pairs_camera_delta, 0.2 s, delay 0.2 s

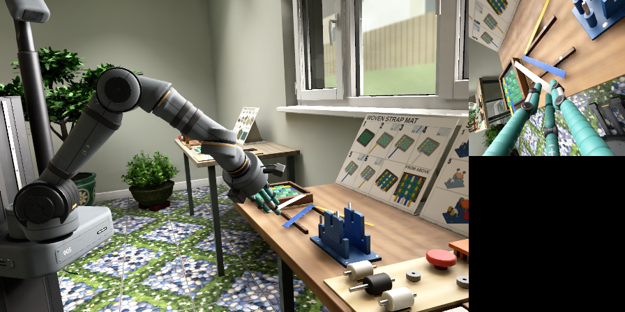R 107 143 990, 48 58 66, 48 45 -75, 23. Base. Camera 384, -8 -98 -17

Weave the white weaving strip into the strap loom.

position x=-7 y=-8 z=+2 rotation rx=+0.6 ry=+3.0 rz=+0.2 grip=-3 | base forward=+0 left=+0 turn_left=+0.0
